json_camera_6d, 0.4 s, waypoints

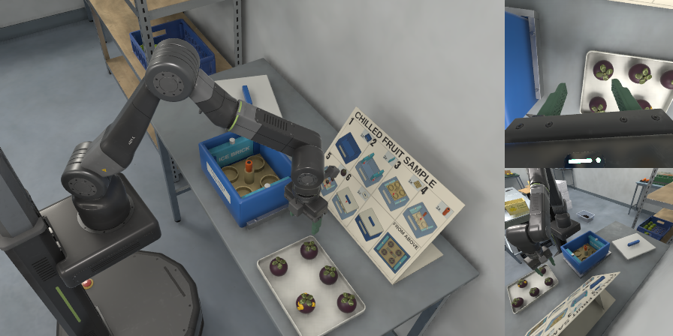R 140 141 1210, 5 63 77, 66 56 -50, 70. Base. Camera 1130, 0 -67 -74
{"arm": {"position": [0.140, 0.141, 1.210], "rotation": [0.754, -0.534, 0.383, 0.655, 0.563, -0.504], "gripper": 0.070}, "base": [0.000, 0.000, 0.000]}

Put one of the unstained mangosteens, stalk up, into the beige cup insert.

{"arm": {"position": [0.160, 0.185, 1.209], "rotation": [0.864, -0.425, 0.270, 0.498, 0.644, -0.580], "gripper": 0.070}, "base": [0.000, 0.000, 0.000]}
